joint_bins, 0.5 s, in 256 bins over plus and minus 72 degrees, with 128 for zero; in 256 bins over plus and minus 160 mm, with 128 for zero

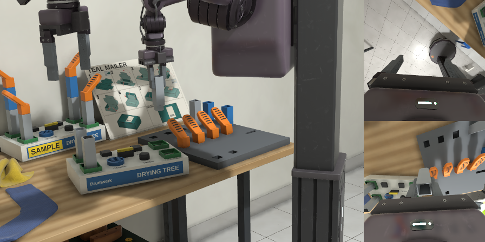R joints 106 62 -117 94 -78 6 -21, 482 -372 241, 0 0 -100, -62 -78 1, 31. L joints 14 135 -5 126 -69 42 126, 335 387 432, 0 0 -100, 0 -100 0, 110. Torso joints 828. Base. Camera -279 1340 616, 36 -90 -26, -93 -36 -4

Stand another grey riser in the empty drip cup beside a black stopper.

126 116 126 154 136 122 174 0 128 128 128 128 128 128 128 255 128 128 128 128
